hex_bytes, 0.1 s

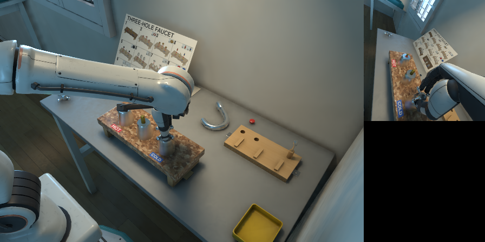R -57 604 580, 0 100 1, -7 -1 100, 32, tips 22 39 176, 34 90 178, 9 94 177, -14 61 80, -31 59 72. Base. Camera 777, 0 70 71, 100 1 0

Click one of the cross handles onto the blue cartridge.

8008007F4800800800E038008008007F17F57F980780C7FF800800800800800800800800800
